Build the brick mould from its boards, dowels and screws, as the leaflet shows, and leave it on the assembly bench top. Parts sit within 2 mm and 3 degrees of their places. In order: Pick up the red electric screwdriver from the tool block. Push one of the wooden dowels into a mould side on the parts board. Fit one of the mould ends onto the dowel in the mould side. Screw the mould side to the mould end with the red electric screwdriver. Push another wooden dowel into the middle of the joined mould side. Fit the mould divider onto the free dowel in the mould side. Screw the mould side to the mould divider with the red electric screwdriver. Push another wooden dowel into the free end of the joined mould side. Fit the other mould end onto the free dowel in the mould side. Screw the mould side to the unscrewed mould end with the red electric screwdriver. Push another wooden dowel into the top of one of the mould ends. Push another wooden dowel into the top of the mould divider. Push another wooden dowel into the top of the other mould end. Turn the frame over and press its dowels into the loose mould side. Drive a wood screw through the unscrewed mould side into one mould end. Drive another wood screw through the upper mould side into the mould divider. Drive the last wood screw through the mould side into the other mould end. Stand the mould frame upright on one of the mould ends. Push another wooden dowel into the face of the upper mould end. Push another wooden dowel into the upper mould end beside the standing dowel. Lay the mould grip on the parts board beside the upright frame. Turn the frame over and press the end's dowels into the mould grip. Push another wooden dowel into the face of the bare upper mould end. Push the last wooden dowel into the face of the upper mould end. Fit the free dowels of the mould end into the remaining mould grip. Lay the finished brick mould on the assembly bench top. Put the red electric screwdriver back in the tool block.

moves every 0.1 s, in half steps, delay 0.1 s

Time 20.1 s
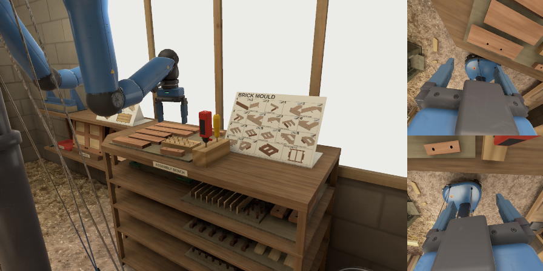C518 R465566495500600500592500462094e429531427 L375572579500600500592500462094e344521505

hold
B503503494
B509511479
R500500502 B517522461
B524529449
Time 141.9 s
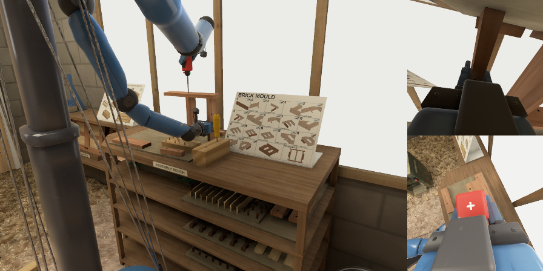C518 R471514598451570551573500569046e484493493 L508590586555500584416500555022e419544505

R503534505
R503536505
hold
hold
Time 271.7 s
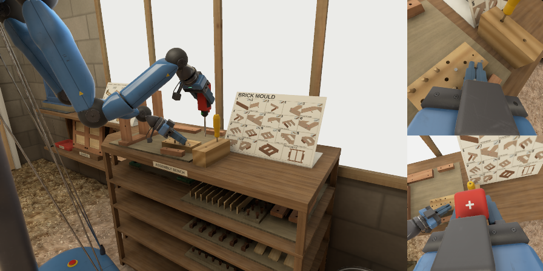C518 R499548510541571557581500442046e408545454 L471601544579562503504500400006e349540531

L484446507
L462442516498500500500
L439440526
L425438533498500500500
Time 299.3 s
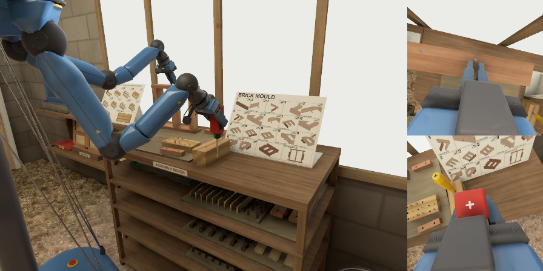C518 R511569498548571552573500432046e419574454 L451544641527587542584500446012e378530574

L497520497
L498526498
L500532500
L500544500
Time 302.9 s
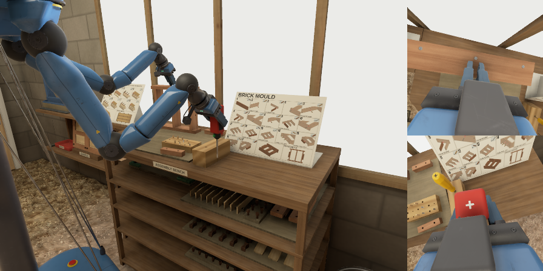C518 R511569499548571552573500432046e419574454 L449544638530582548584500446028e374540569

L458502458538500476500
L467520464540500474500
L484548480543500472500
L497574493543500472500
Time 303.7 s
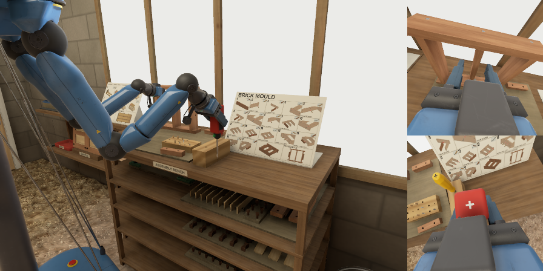C518 R511569499548571552573500432046e419574454 L442565630551526582585500447050e344573544

L504558499527502481500
L510552508524500485500
L514538513517500489500
L508518508508502493500
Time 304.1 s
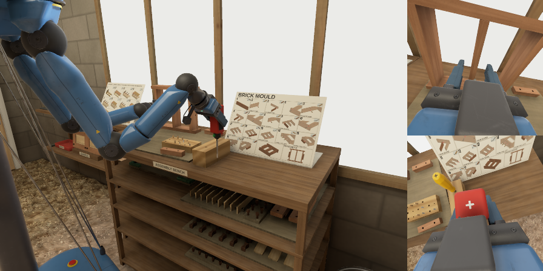C518 R511569498548571552573500432046e419574454 L444577630553503584584500446050e343574543

L502502502
hold
hold
hold
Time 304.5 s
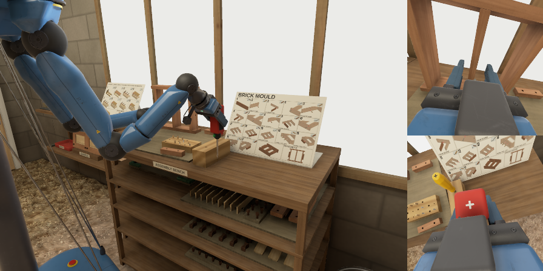C518 R511569498548571552573500432046e419574454 L445579631554501584584499446050e343574543

hold
L508492518502500500500
L519484537
L527488545
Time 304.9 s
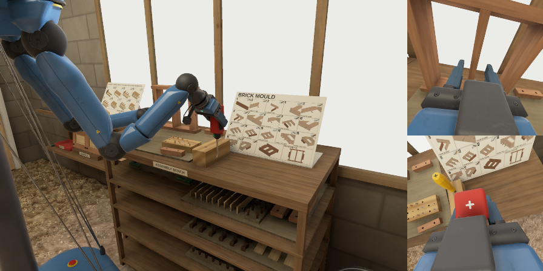C518 R511569498548571552573500432046e419574454 L446577634554500584584500446050e346572546

L529496547
L531498548
L527500545
L517500526
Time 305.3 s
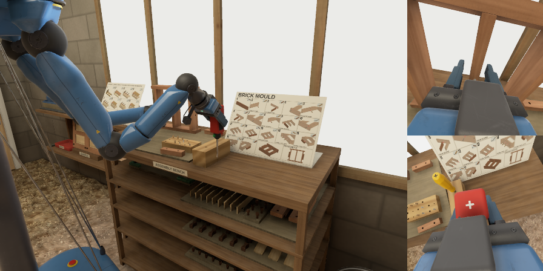C518 R511569498548571552573500432046e419574454 L453576644554500584584500446050e355565553

hold
L498498500
L498498500502500500460
L498500500502500500460
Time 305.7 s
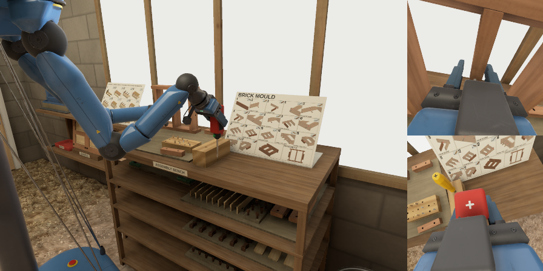C518 R511569498548571552573500432046e419574454 L454576646554500584584500446050e356564554

L498498500500500500460
hold
L500498500500500500460
L498500500500500500467
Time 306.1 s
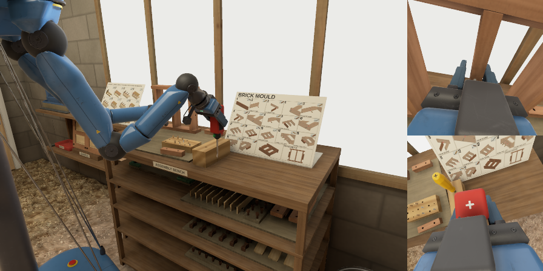C518 R511569498548571552573500432046e419574454 L454576646554500584584501446026e356565554

hold
hold
hold
hold
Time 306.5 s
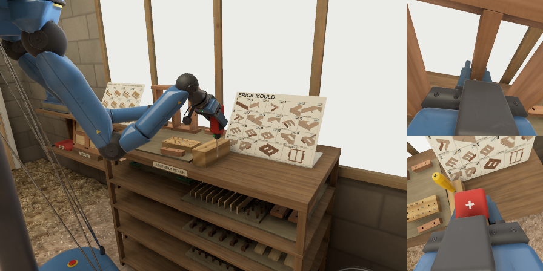C518 R511569498548571552573500432046e419574454 L454576646555500584584500445022e356565554

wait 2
L498472500503498505500
L499446496510500512500
L498424489521500527500
L494422482528500539500
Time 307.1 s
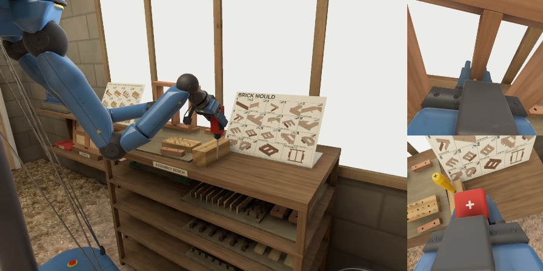C518 R511569499548571552573500432046e419574454 L454569646554501584583514446022e354566553

L492430480532500542500
L492442482530500539500
L491458484529500537500
L493466486527500537500
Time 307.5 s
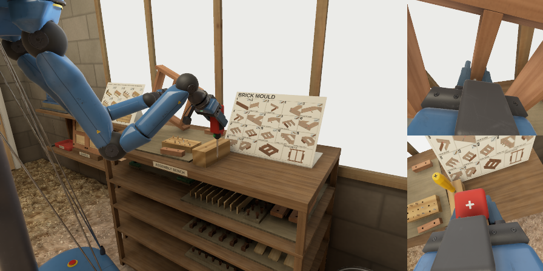C518 R511569499548571552573500432046e419574454 L453558642554500584572551453022e353567551

L493474486527500537500
L491480484527500537500
L491490484526500539500
L491494484526500539500
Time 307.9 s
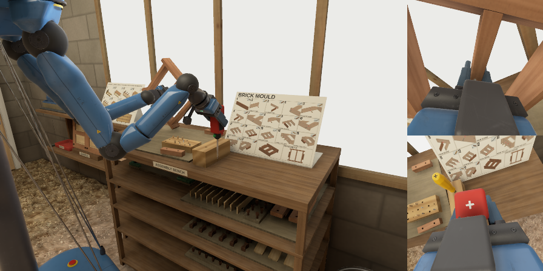C518 R511569499548571552573500432046e419574454 L452556639554500584552578466022e352568549

L491498484526500539500
L491498484528500539500
L491498484528500541500
L491500484526500540500
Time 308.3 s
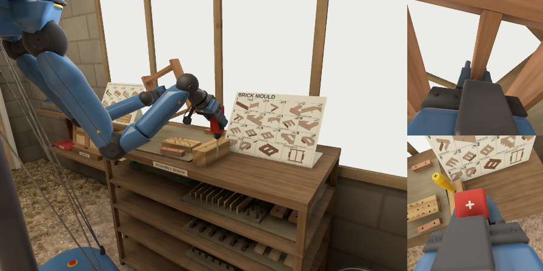C518 R511569499548571552573500432046e419574454 L450557636554500584524596484022e350570547

L491500484526500539500
L491500484527500537500
L493500484527500537500
L493500484524500538500
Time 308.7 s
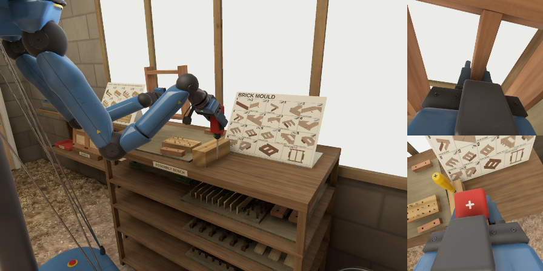C518 R511569499548571552573500432046e419574454 L449559633554500584494600504022e348571546

L491500484524500538500
L491498484526500539500
L491500484526500539500
R496494499 L491500484526500539500
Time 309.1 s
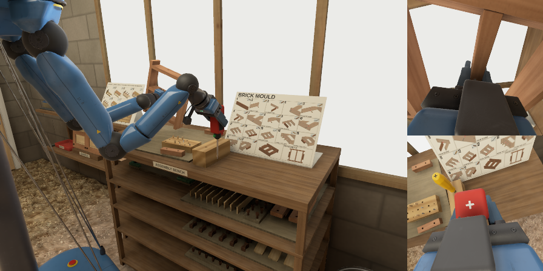C518 R511569499548571552573500432046e419574454 L448560630554500584464591523022e346573544

R492478510500502500500 L491502484528500539500
R484456527498504500500 L491502484528500541500
R471444549498504500500 L491506484526500540500
R459444567498504500500 L491510484526500539500
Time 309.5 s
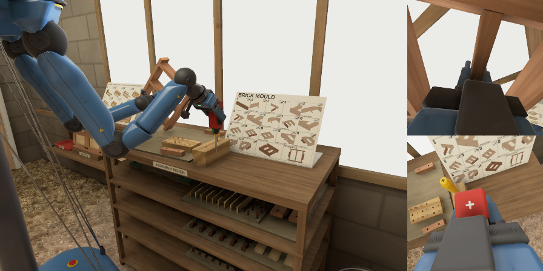C518 R508562505549571550572499430046e421573458 L446562627554500584438568539022e344574542

R448458577500504500500 L491518486526500539500
R439476581500504500500 L493522486524500538500
R435486582502504498500 L493526484525500536500
R435490582502504498500 L491530484525500536500
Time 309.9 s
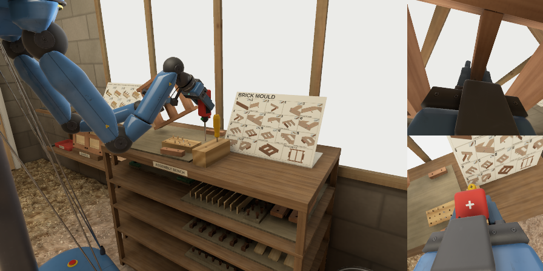C518 R496556523551571548569499428046e418572467 L445568624554500584422538550022e341575540

R435492580502504498500 L490546481528500543500
R436494578 L490558481531500548500
R447504564502502500500 L493556486521500533500
R464516545 L497542493508500512500
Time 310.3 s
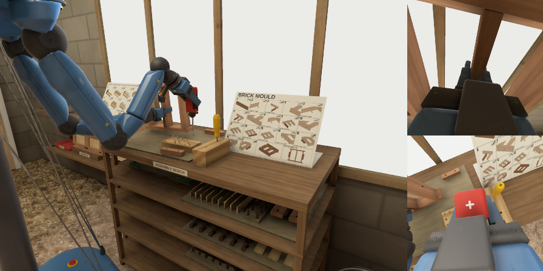C518 R483556540553571547567499426046e412573474 L444581621554500584416500554022e339576538

R478532524 L498526498
R490540506 L498514498500500500500
R497526497 L498504498
R497508495
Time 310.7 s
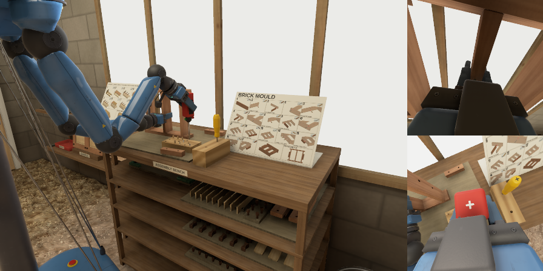C518 R480564544553571547567500426046e408575472 L444586621554500584416500554022e340576538

R497498495500502500500
hold
hold
hold
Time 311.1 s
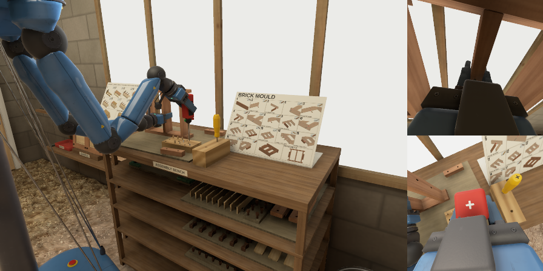C518 R480564543553571547566500425046e408575471 L444586621554500584416500554022e340576538

hold
hold
R498496498
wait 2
R500504498
R500512500
R500512500
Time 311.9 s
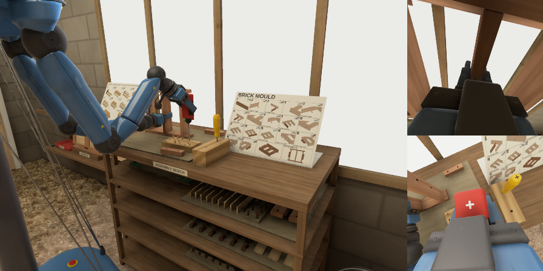C518 R480565543553571547566500425046e407575471 L444586621554500584416500554022e340576538

R498506500
R498504500
R498506500
R498506500
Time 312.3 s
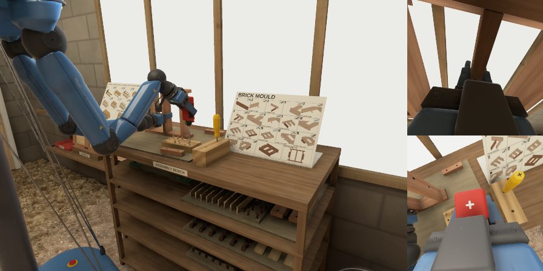C518 R480567543553571547566500425046e406576470 L444586621554500584416500554022e340576538

R498504498
R498504498
hold
hold
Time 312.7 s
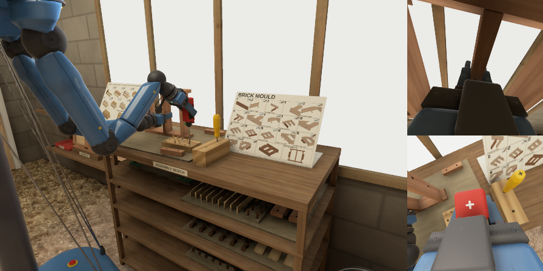C518 R480568543553570547566500425046e406576469 L444586620554500584416500554022e340576538

hold
hold
hold
hold
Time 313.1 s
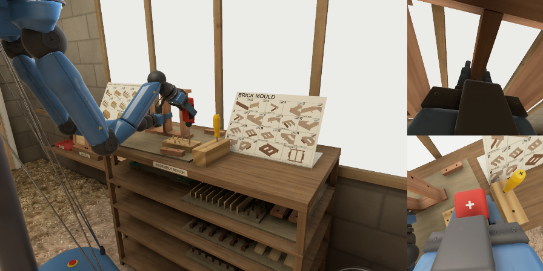C518 R480568543553570547566500425046e406576469 L444586620554500584416500554022e340576538

hold
hold
hold
hold
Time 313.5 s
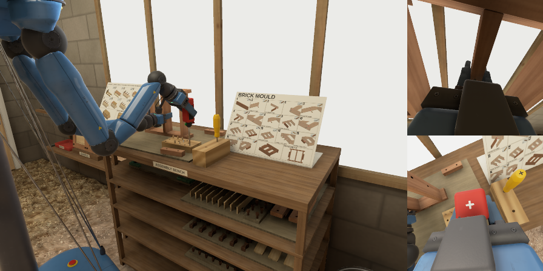C518 R480568543553571547566500425046e406576469 L444586620554500584416500554022e340576538

hold
hold
hold
hold
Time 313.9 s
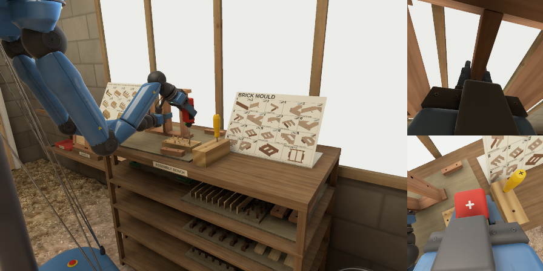C518 R480568543553571547566500425046e406576469 L444586620554500584416500554022e340576538

hold
hold
hold
hold
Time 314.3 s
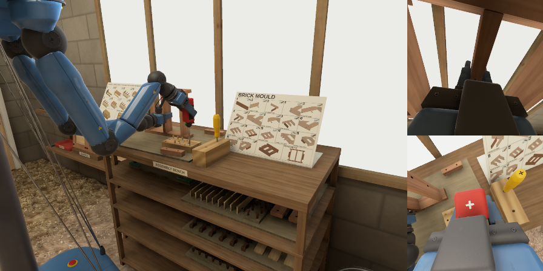C518 R480568543553571547566500425046e406576469 L444586620554500584416500554022e340576538

hold
hold
hold
hold
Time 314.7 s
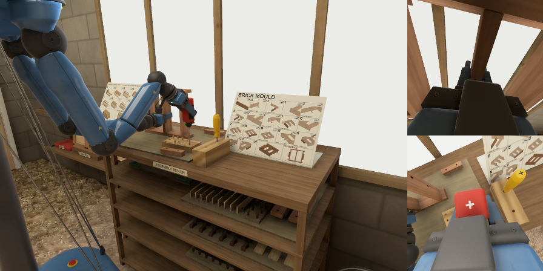C518 R480568543553571547566500425046e406576469 L444586620554500584416500554022e340576538

R498498500
R498490500
R498480500
R500470498
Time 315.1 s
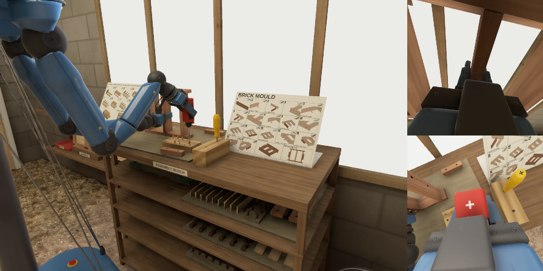C518 R480568543553571547566500425046e406576470 L444586620554500584416500554022e340576538

R500470498
R498472500
R498472500
R498462502
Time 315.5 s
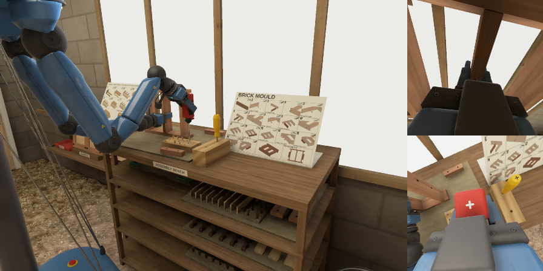C518 R480562543553571547566500425046e409574473 L444586620554500584416500554022e340576538

R495452505500498500500
R480446524500494500500
R467444546500488500500
R456440562500484500500
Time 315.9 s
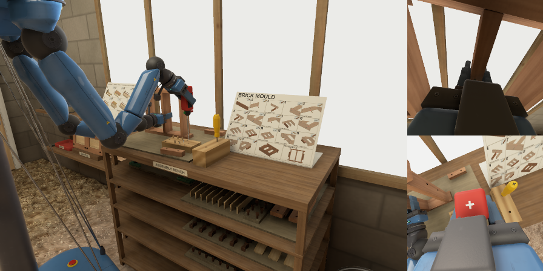C518 R477552547551571548569500427046e413570480 L444586620554500584416500554022e340576538

R450436571500482502500
R445432574500482502500
R445432576500482500500
R445432576500482500500
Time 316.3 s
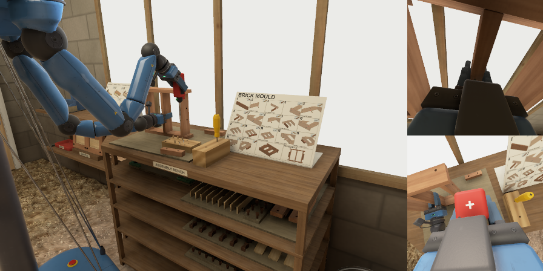C518 R466538563544572554578500437046e416561495 L444586620554500584416500554022e340576538

R445434574500482500500
R447434572500480500500
R447432574502480500500
R445432574502482500500
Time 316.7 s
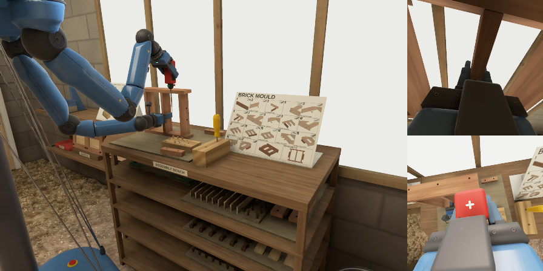C518 R455524580536572559586500449046e415549509 L444586620554500584416500554022e340576538

R445432574502482500500
R445432574502480498500
R445432574502480498500
R445434576502482500500
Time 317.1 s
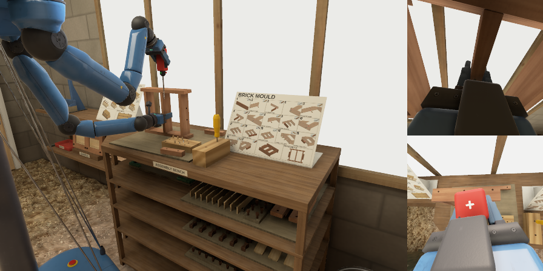C518 R443510596527572565592500462046e412535521 L444586620554500584416500554022e340576538

R446440578504482501500
R445452584504480499500
R446462589502478498500
R447472593502478500500
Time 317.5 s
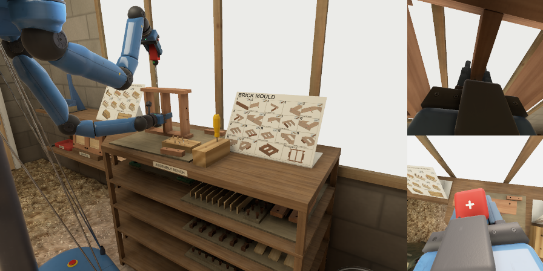C518 R430499615517571569597500476046e407520530 L444586620554500584416500554022e340576538

R449482593504480501500
R452490588504480501500
R457498575504482501500
R473516547502490500500
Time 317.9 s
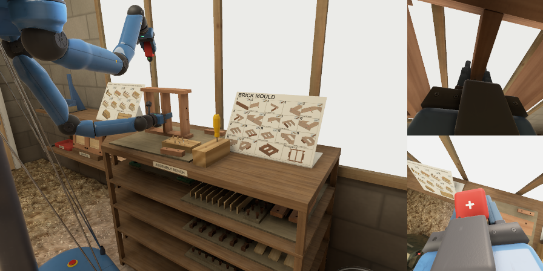C518 R420496635506570571600501491046e403506534 L444586620554500584416500554022e340576538

R489532522502496500500
R497524505
R500508500
hold
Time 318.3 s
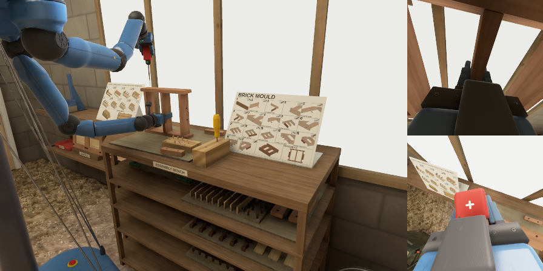C518 R417501640503569572600502494046e402507534 L444586620554500584416500554022e340576538

hold
hold
R498500500
R496502499
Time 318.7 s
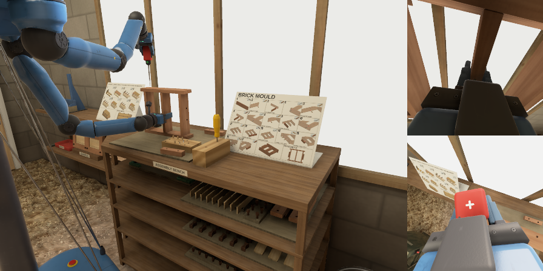C518 R417501640503569572600502494046e402507534 L444586620554500584416500554022e340576538

R496504499
R498504500
R498504498
R498504498
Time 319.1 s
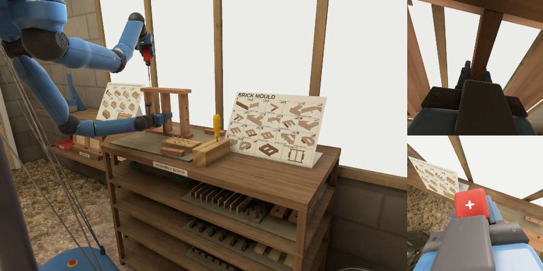C518 R417503641503569572600502494046e402508534 L444586620554500584416500554022e340576538

R498504498
R498504498
hold
hold
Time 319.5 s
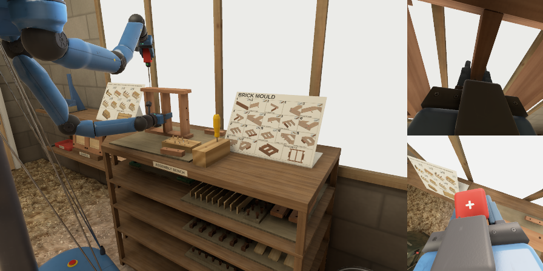C518 R417504641503569572600502494046e402509534 L444586620554500584416500554022e340576538

hold
R498504498
R500512498
R500518498
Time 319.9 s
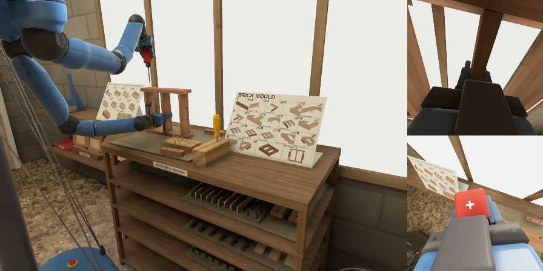C518 R416505641503569572600502494046e402510534 L444586620554500584416500554022e340576538

R498520498
R498520498
R498520498
R500522500
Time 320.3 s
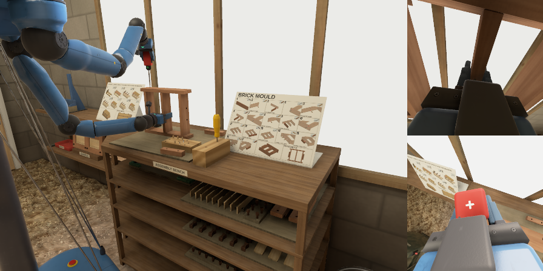C518 R417508640503569573600502494046e402513533 L444586620554500584416500554022e340576539

R500524502
R502524502496500499500 L498498500
hold
hold
